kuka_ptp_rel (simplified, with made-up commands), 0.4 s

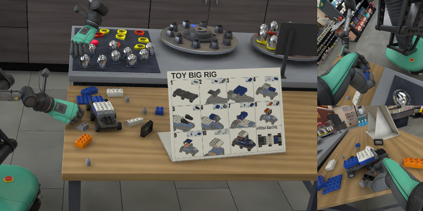R joints 12 43 -39 100 42 -21 58, 481 -98 24, 11 75 -65, 99 -14 1, 3, tips 15 34 124, 16 61 125, 7 44 67, -10 40 60, -21 40 54. L joints 91 61 -107 101 124 -63 -85, 394 191 121, -1 1 -100, 36 93 1, 5, tips 18 -32 106, 18 -61 108, 7 -43 74, -10 -41 66, -22 -39 60. Torso joints 302. Base. Camera 1015 -1747 969, -12 88 -46, 98 18 8

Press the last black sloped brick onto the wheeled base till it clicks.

R: PTP_REL {A1 -0.34, A2 1.29, A3 3.61, A4 6.00, A5 -8.74, A6 -5.11, A7 -0.60}
R: GRIP(0.0)
R: SET_ring({ring_x 0.1, ring_y 1.1, ring_z 0.2})
L: PTP_REL {A1 -0.02, A2 -0.08, A3 0.01, A4 -0.10, A5 0.03, A6 -0.02, A7 -0.02}
